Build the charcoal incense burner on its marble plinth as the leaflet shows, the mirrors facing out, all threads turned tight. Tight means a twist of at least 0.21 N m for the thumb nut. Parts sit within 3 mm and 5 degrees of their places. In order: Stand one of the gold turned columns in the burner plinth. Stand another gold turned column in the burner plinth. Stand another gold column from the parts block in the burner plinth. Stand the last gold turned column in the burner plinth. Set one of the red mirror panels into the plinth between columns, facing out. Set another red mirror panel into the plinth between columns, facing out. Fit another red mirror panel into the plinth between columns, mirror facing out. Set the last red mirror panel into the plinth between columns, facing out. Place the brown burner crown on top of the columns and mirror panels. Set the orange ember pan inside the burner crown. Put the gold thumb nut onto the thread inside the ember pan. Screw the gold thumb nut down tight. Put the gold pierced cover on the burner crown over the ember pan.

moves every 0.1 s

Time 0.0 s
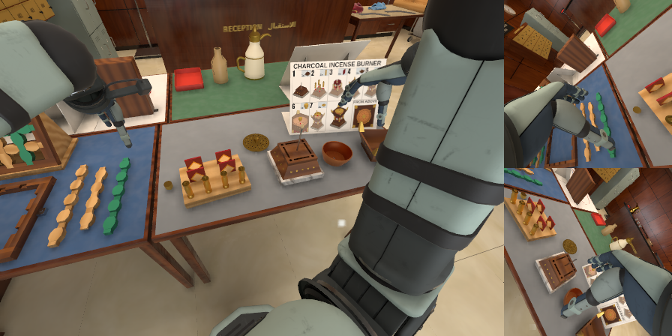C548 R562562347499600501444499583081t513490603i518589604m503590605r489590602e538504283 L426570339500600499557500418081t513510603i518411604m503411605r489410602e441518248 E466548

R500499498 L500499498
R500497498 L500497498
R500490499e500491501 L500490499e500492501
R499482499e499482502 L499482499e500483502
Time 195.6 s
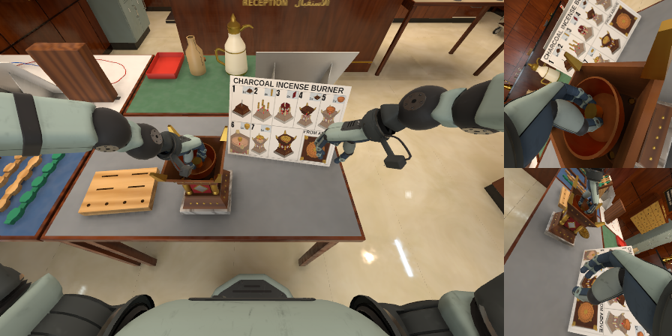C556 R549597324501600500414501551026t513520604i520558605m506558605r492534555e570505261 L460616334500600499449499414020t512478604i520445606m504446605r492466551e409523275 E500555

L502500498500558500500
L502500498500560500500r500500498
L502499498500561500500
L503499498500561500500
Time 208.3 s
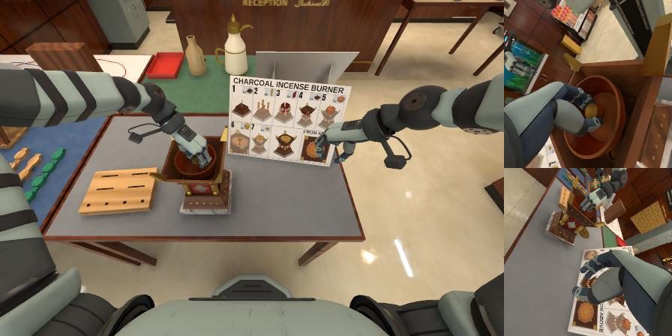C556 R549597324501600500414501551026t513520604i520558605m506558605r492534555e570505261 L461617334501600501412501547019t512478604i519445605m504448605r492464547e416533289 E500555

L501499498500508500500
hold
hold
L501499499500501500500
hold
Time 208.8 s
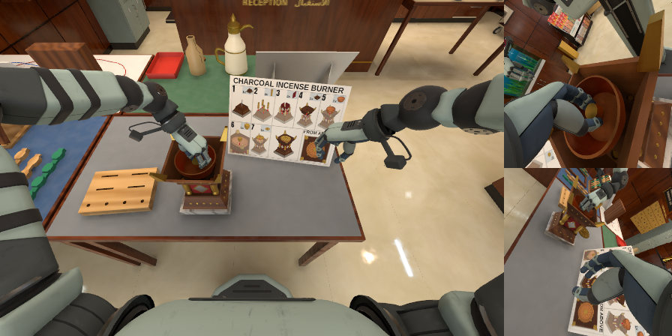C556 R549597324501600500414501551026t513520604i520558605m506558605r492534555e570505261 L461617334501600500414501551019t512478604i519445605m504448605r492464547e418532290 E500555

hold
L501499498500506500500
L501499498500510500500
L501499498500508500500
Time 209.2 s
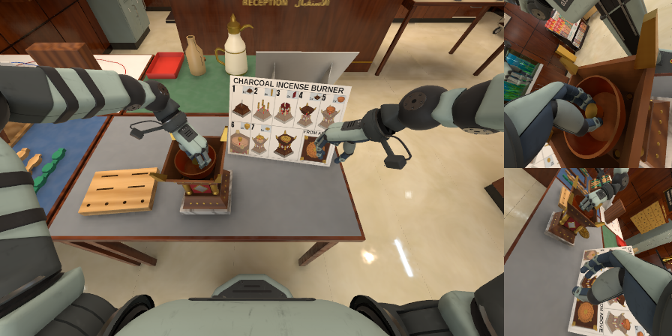C556 R549597324501600500414501551026t513520604i520558605m506558605r492534555e570505261 L461617334501600500417501556019t512478604i519445605m504448605r492464547e420532291 E500555

Lt495470487
hold
hold
hold
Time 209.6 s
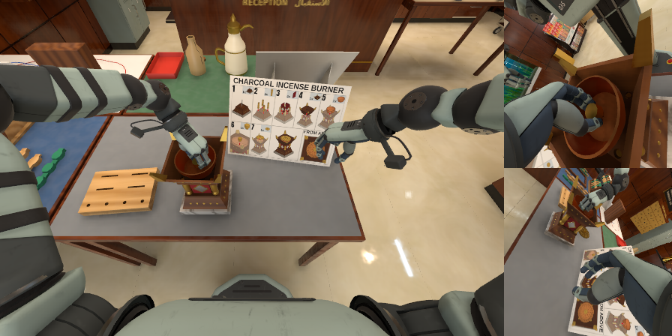C556 R549597324501600500414501551026t513520604i520558605m506558605r492534555e570505260 L461617333501600500419501559019t512478604i519445605m504448605r492464547e421532291 E500555

Lt497484495i499508498m500506498
Lt501500500i500501500m500501500
Lt500501500i500499500m500499500
hold
L500499499t499499500i500499500m500498500
Lt499499500i500498500m500498500
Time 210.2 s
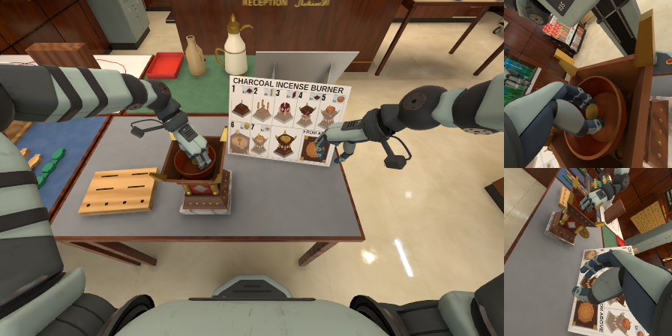C556 R549597324501600500414501551026t513520604i520558605m506558605r492534555e570505261 L461616334501600500420501559024t512482605i519443605m504446605r492464547e421532291 E500555

Lt500503499i500495500m500494500
Lt500505499i500493500m500492500r500501504
Li500495500m501493500r500502505
Lt500502500r500502506
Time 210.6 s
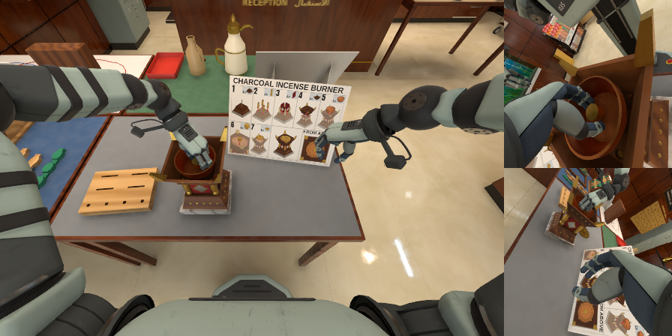C556 R549597324501600500414501551026t513520604i520558605m506558605r492534555e569505261 L461616334501600500420501559035t512486604i519437605m505438605r492465551e421532291 E500555

Lm501498500r500501505
Lt501499501
Lr500500502
Lr500500501
Lr500500501
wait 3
L500498499
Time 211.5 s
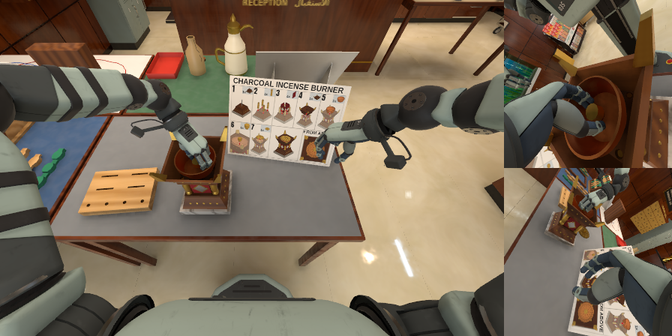C556 R549597324501600500414501551026t513520604i520558605m506558605r492534555e569505261 L461616334501600500420501559035t513485605i519437605m505437605r492466555e421532291 E500555

L500488499
L500475499
L498457501500498500500
L495445506500493501500m500499500
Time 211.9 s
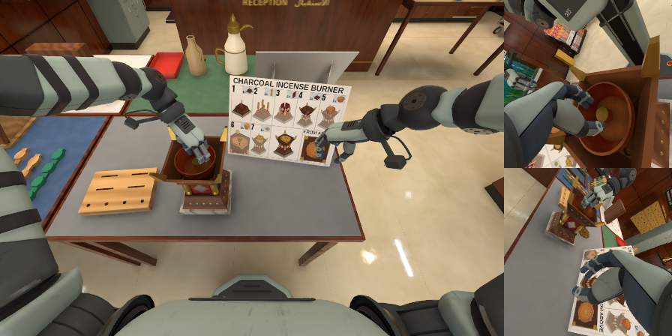C556 R549597324501600500414501551026t513520604i520558605m506558605r492534555e569505260 L460606334501600500419501559035t513485605i519437605m505437605r492466555e420528288 E500555

L486450520500481501500
L477467534500470500500t500501500i501499500m500498500
L471489543500463499500m500499500
L469506546500460500500i500498500m500499500
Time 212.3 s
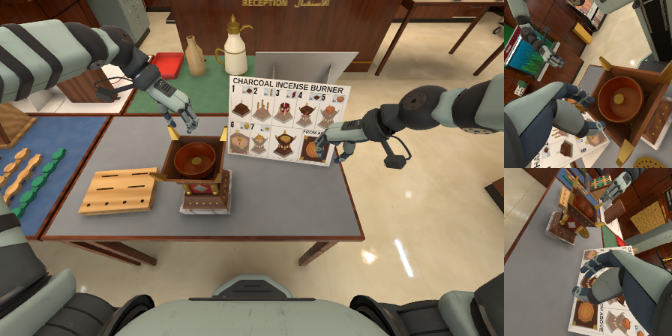C556 R549597324501600500414501551026t513520604i520558605m506558605r492534555e569505261 L452592347500600500403500524037t513485605i520436605m505435605r492466555e415529286 E500555

L469515546500459500500t500502500i500498500m500499500
L471518544500459500500
L473526540500459500500
L476534537501460500500e492526511
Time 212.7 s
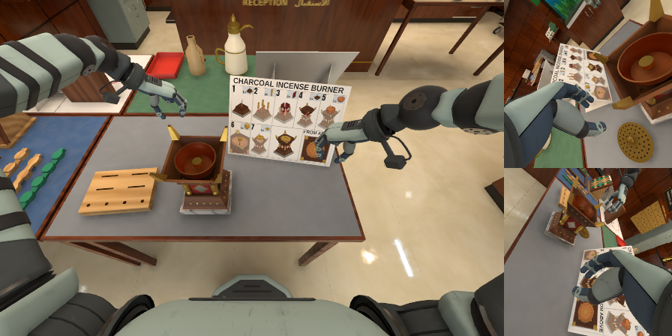C556 R549597324501600500414501551026t513520604i520558605m506558605r492534555e570505261 L439600366500600499407500464040t513487605i520434605m505435605r492466555e411537289 E500555

L481546529501465500500e491530511
L487557520500471501500
L494564510501483501500
L499566503501494500500
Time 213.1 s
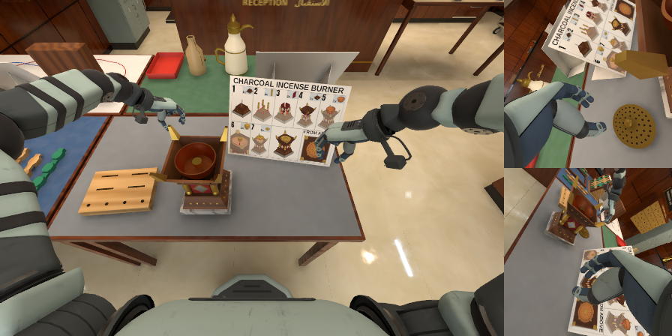C556 R549597324501600500414501551026t513520604i520558605m506558605r492534555e570505261 L433623376500600499429499430040t513487605i520434605m505435605r492466555e408550293 E500555

L501564499
L501557499
L502541499
L501525498
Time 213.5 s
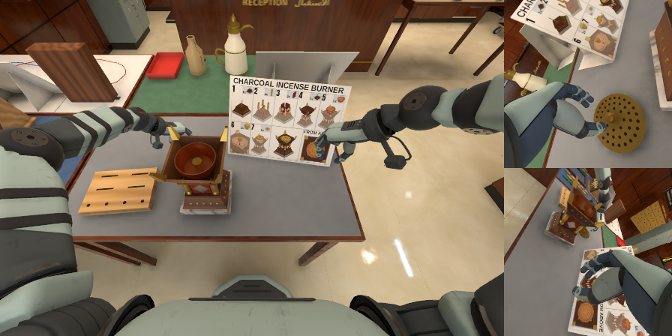C556 R549597324501600500414501551026t513520604i520558605m506558605r492534555e570505260 L433647375500600499429499429040t513487605i520434605m505435605r492466555e409564297 E500555

L501511498
hold
hold
hold
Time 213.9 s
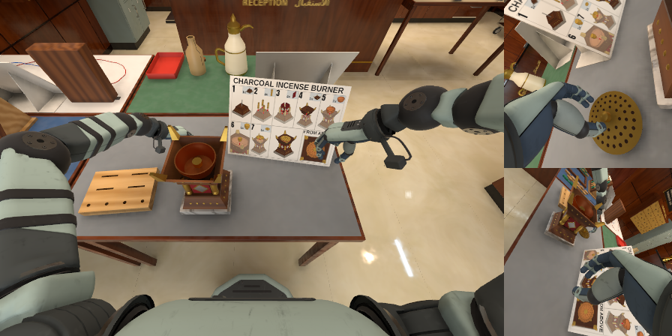C556 R549597324501600500414501551026t513520604i520558605m506558605r492534555e570505261 L433650376500600499429500429040t513487605i520434605m505435605r492466555e409566298 E500555

hold
hold
hold
L501498499
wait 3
L499504499
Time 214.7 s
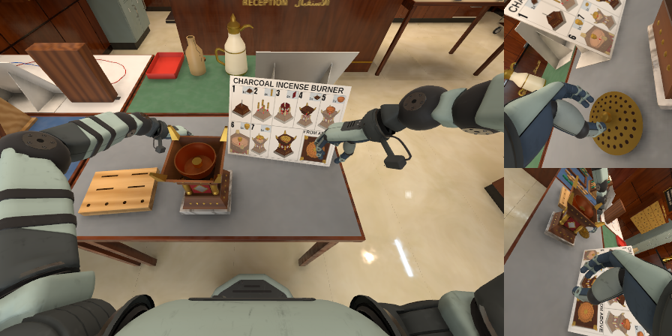C556 R549597324501600500414501551026t513520604i520558605m506558605r492534555e570505261 L433649376500600499429500429040t513487605i520434605m505435605r492466555e409566298 E500555

L498510498t500497500i500502500m500502500
L499515498t500498500i500501500m500501500
L499516499t500493499i500503500m500503500r500500499
L500514499501500500500t500499500i500501500m500501500r500501500
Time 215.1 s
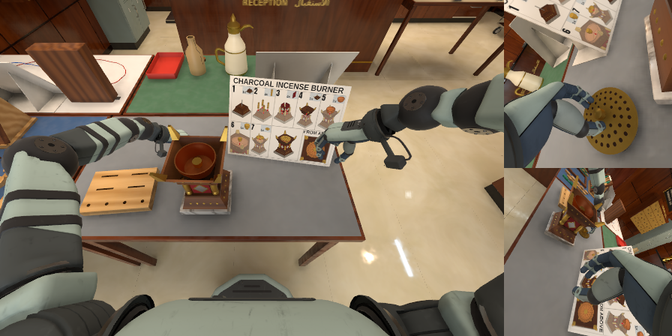C556 R549597324501600500414501551026t513520604i520558605m506558605r492534555e570505261 L433654375500600499429499429037t513485605i520435605m505436605r492466555e410570299 E500555

L500509499t500497500i500504500m500504500r500501500
L500504498t500495500r501500500
Lt501486497i499506499m500506498r500499498
L500499499t500499500i500502500m500501500r500499500
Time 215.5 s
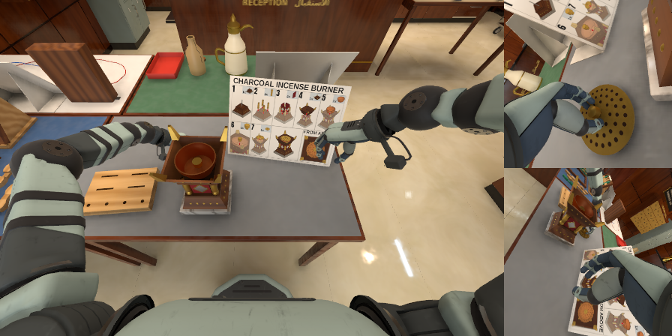C556 R549597324501600500414501551026t513520604i520558605m506558605r492534555e570505260 L433658375500600500429500430029t513480604i520439605m505439605r492467555e410572299 E500555

Lt500498500i500502500m500502500
Lt500494499i500504500m500504500r500500499
Lt501484495i499509498m500509497r500500498
Lt500502500i500500501m500500501r500500501
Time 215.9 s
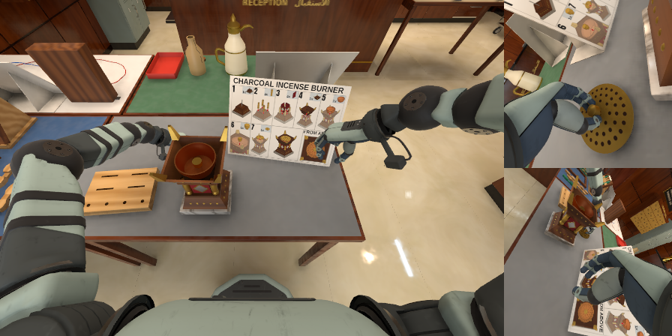C556 R549597324501600500414501551026t513520604i520558605m506558605r492534555e570505261 L432658375500600500429500429015t513472603i520444605m505445604r492466554e410572299 E500555

Lt500506501i500498500m500500501
Lt500499500i500502500r500500501
Lt501488497i499507498m500505498r500500498
Lt502480493i499510497m500508496
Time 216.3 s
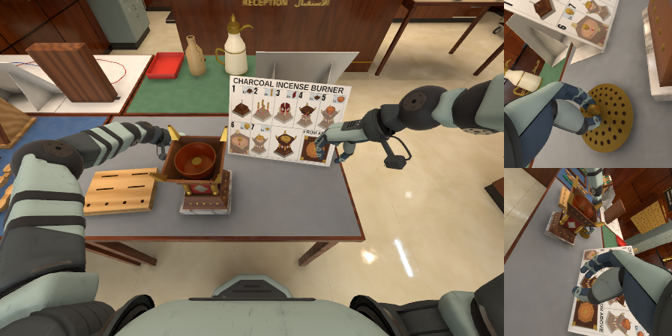C556 R549597324501600500414501551026t513520604i520558605m506558605r492534555e570505261 L432658375500600500429500429015t513473603i520444605m505445605r492466555e410572299 E500555

Lt502483494r500500498
Lt502484494i499510497m500507497r500500498
Lm499506498r500500498
Lm499507498r500500498
Lt502484494r500500498
hold
Lt502483494i498511497r500500498
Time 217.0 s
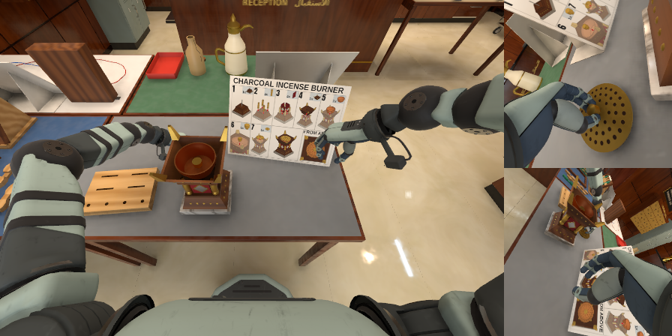C556 R549597324501600500414501551026t513520604i520558605m506558605r492534555e570505261 L432658375500600500429500429012t513471603i520445605m505448604r492466550e410572299 E500555

L501497499
L501488499
L500476499r500499498
L500457498e493475494
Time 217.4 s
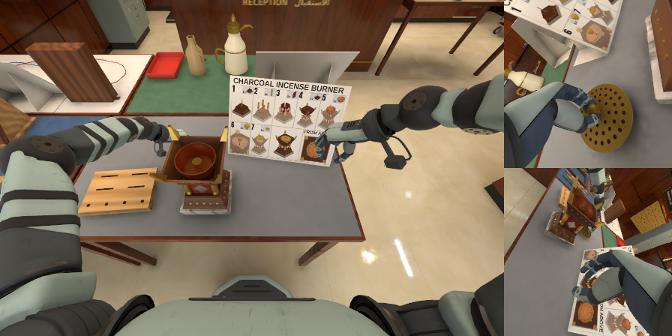C556 R549597324501600500414501551026t513520604i520558605m506558605r492534555e570505260 L432652375500600500429500429012t513471603i519445605m505447604r492465548e410568298 E500555

L500442498
L501433498
L501433498r500499499
L500434499
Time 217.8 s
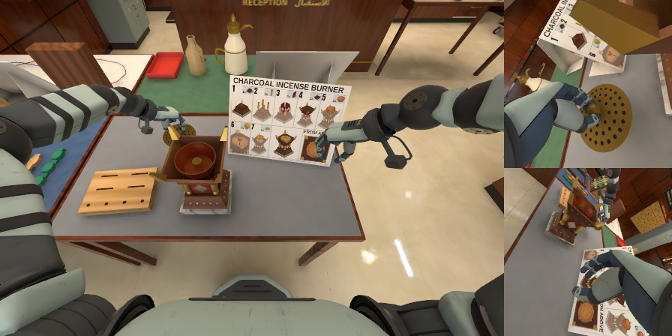C556 R549596324501600500414501551026t513520604i520558605m506558605r492534555e570505260 L432624375500600501429501429012t513471603i519445605m505447604r492464547e407552293 E500555

L501434499
L502434498500502501500
L506437496500506501500
L522448492500514500500
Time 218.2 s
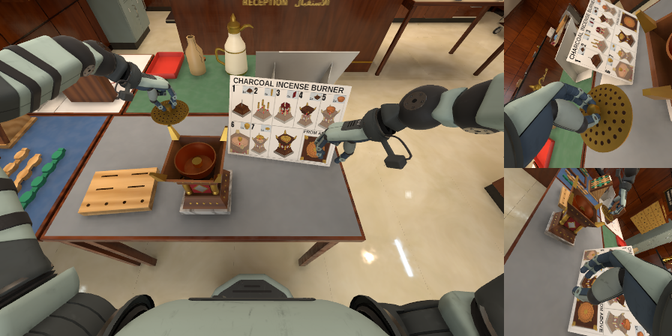C556 R549596324501600500414501551026t513520604i520558605m506558605r492534555e570505260 L434598375500600501425500434012t513471603i519445605m504447604r492464547e410539289 E500555

L539461486499523500500
L551474482499529500500
L554483479500531500500
L548487470500532500500
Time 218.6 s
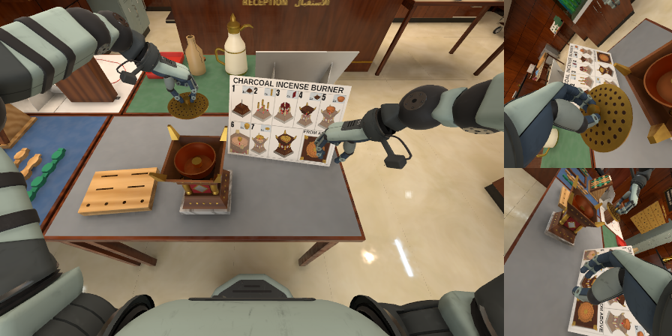C556 R549596324501600500414501551026t513520604i520558605m506558605r492534555e569505260 L452589369500600500406500465012t513471603i519445605m504447604r492464547e418533290 E500555

L537487459500533500500
L519486448500532500500
L504489442500531500500
L496497441500529500500e485486479
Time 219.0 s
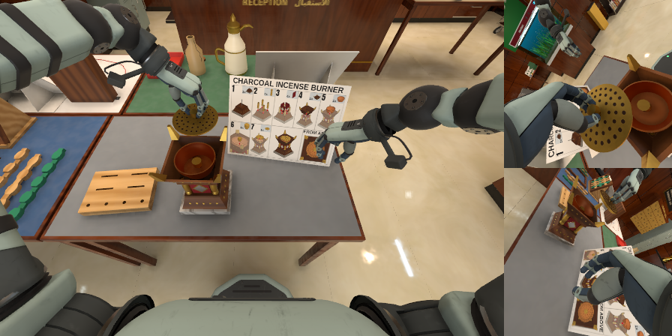C556 R549596324501600500414501551026t513520604i520558605m506558605r492534555e569505260 L462583346500600501401500517012t513471603i519445605m504447604r492464547e418526284 E500555

L494508445500526500500
L496527464499517500500
L498542484499508500500
L499539496499503500500
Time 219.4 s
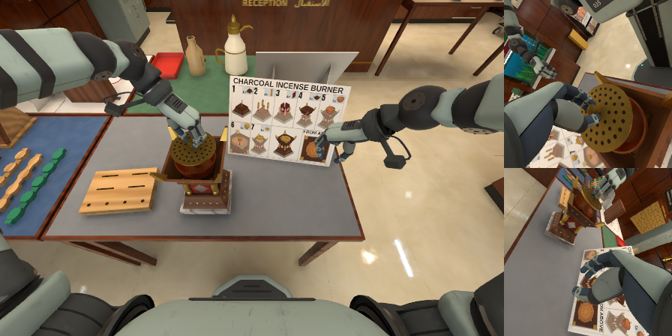C556 R549597324501600500414501551026t513520604i520558605m506558605r492534555e570505261 L461596333500600500407500538012t513471603i519445605m504447604r492464547e414525281 E500555

L500525499500501500500
L500510498
L500501497
hold
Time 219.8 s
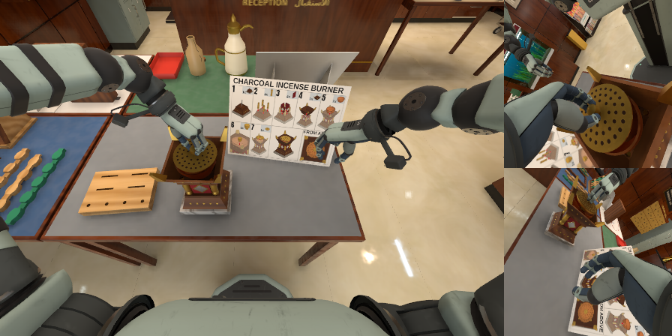C556 R549597324501600500414501551026t513520604i520558605m506558605r492534555e570505261 L461601333500600500407500538012t513471603i519445605m504447604r492464547e413527282 E500555

hold
hold
hold
L500500499
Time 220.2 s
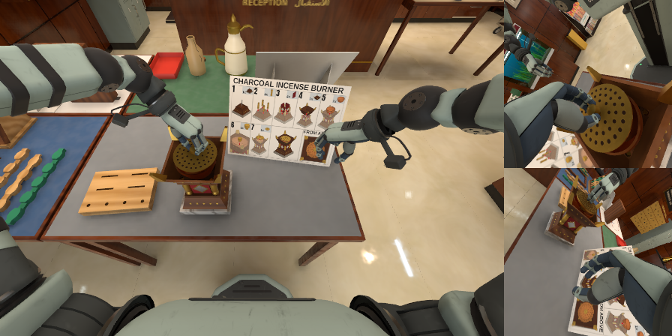C556 R549597324501600500414501551026t513520604i520558605m506558605r492534555e570505261 L461601333500600500407500538012t513471603i519445605m504447604r492464547e413527282 E500555

hold
hold
hold
L499500500
L497501501
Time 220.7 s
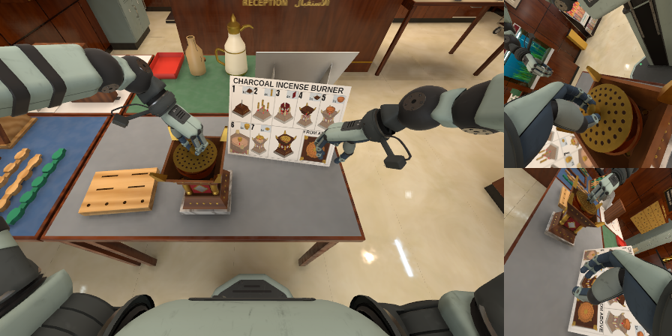C556 R549597324501600500414501551026t513520604i520558605m506558605r492534555e570505261 L461601333500600500407500538012t513471603i519445605m504447604r492464547e413527283 E500555

L496502501
L496502501
hold
hold
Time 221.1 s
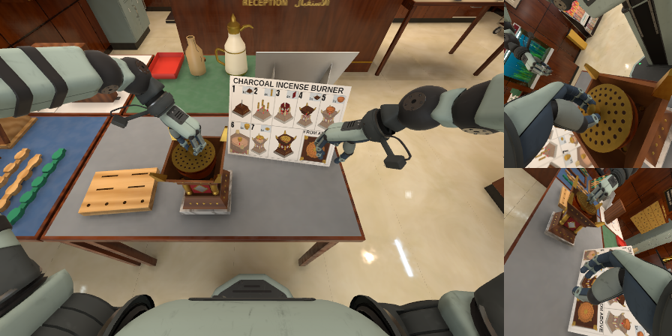C556 R549597324501600500414501551026t513520604i520558605m506558605r492534555e570505261 L459602334500600500407500538012t513471603i519445605m504447604r492464547e413528283 E500555

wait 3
L500498498
Lt501484493i499512496m501506498
hold
hold
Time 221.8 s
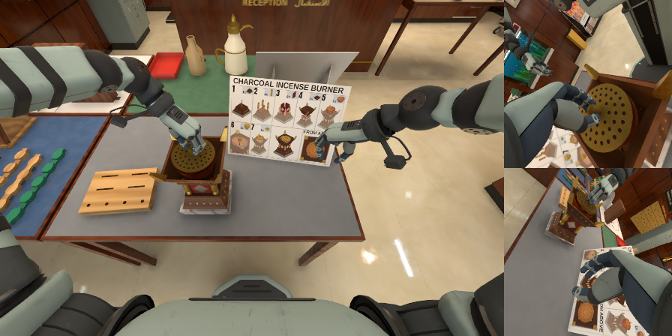C556 R549597324501600500414501551026t513520604i520558605m506558605r492534555e570505261 L459602334500600500407500538012t512471603i520445605m505447604r492464547e413527283 E500555

hold
L501500499
L501502499
L500504499
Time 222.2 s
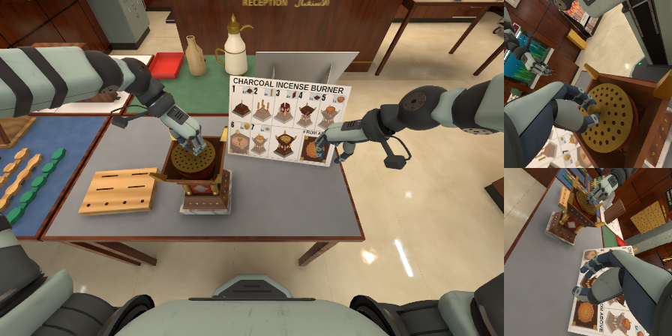C556 R549597324501600500414501551026t513520604i520558605m506558605r492534555e570505261 L459603334500600500407500538012t512471603i520445605m506447605r492464547e413528283 E500555

L500504498
L500504498
L500504499
L500504499
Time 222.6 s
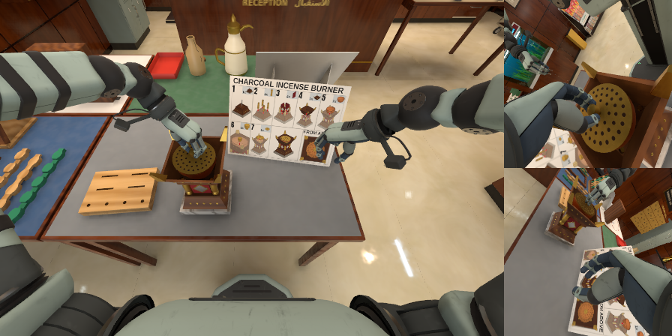C556 R549597324501600500414501551026t513520604i520558605m506558605r492534555e570505261 L459605334500600500407500538012t512471603i520445605m506447605r492464547e413528284 E500555

L500503499t503484494
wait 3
L500500499t501491497i499506498m500503499
Lt500499500i500499500m500500501
Lt500501500m500499500
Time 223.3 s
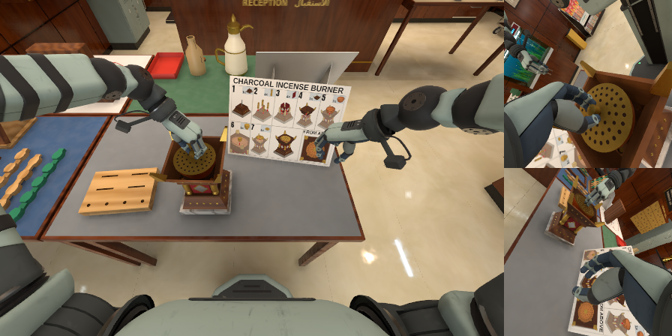C556 R549597324501600500414501551026t513520604i520558605m506558605r492534555e569505261 L459606334500600500407500538015t512472604i521444605m506446605r492464547e413529284 E500555

Li500499500m500499500
Lt500501500i500499500
Li500499500m500499500
Lt500505500i500495500m500495500
Lt500509500i500494500m500492500r500501504
Lr500502506
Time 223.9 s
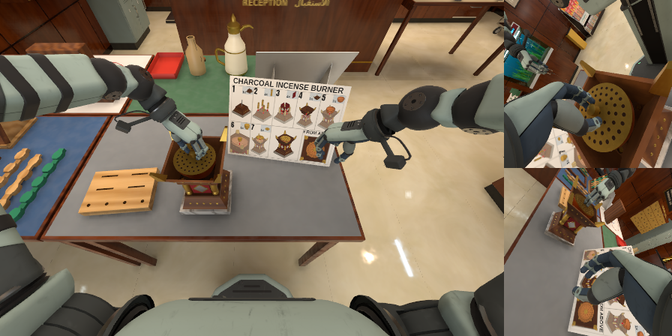C556 R549597324501600500414501551026t513520604i520558605m506558605r492534555e570505261 L459606334500600500407500538027t512479604i521439605m506440605r492465548e413529284 E500555

Lt500506501i499498500m500497500r500502507
Li499501500
Lm499500500r500500503
L501494498r500500502
